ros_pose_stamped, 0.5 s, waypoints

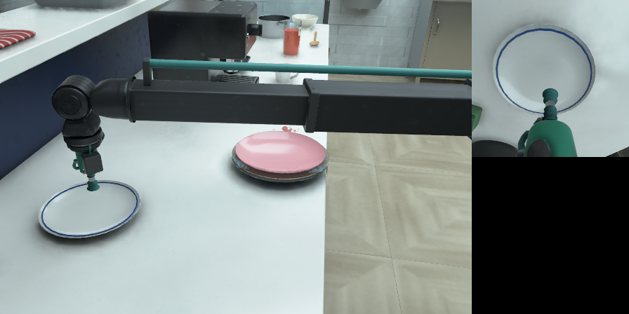R 624 897 60, 0 0 -100, 0 -100 0, 40. Camera -136 1064 531, 73 -49 -48, -56 -83 0
pose: {position: {x: 0.6240, y: 0.8966, z: 0.0600}, orientation: {x: 1.000, y: 0.000, z: 0.000, w: 0.002}}
gripper: {position: 0.0400}

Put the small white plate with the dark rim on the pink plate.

pose: {position: {x: 0.6246, y: 0.9097, z: 0.0467}, orientation: {x: 1.000, y: 0.000, z: 0.000, w: 0.000}}
